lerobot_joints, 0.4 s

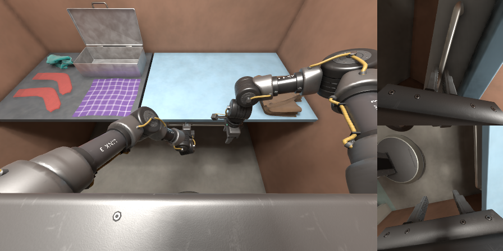R joints 88 26 -116 109 -65 -10 -99, 453 -194 896, 0 0 -100, 100 0 0, 61. L joints 61 -12 -146 59 -19 -71 -107, 600 11 767, 93 0 -38, 38 0 93, 12. Torso joints 824. Base. Head 0 57. Camera 118 1 1507, 54 0 -84, 0 -100 0
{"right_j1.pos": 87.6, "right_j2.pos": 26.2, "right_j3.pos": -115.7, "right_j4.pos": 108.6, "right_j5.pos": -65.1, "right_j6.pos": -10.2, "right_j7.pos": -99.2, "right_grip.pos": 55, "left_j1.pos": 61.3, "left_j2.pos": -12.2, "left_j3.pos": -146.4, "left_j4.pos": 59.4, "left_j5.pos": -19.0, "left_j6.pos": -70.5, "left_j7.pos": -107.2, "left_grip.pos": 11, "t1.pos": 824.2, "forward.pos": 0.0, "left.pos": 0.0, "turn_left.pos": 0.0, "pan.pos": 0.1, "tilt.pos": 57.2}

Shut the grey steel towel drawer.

{"right_j1.pos": 87.4, "right_j2.pos": 26.2, "right_j3.pos": -115.7, "right_j4.pos": 107.9, "right_j5.pos": -64.9, "right_j6.pos": -9.8, "right_j7.pos": -100.0, "right_grip.pos": 55, "left_j1.pos": 61.3, "left_j2.pos": -13.0, "left_j3.pos": -147.5, "left_j4.pos": 55.2, "left_j5.pos": -17.2, "left_j6.pos": -67.9, "left_j7.pos": -108.3, "left_grip.pos": 0, "t1.pos": 824.5, "forward.pos": 0.0, "left.pos": 0.0, "turn_left.pos": 0.0, "pan.pos": 0.1, "tilt.pos": 57.2}
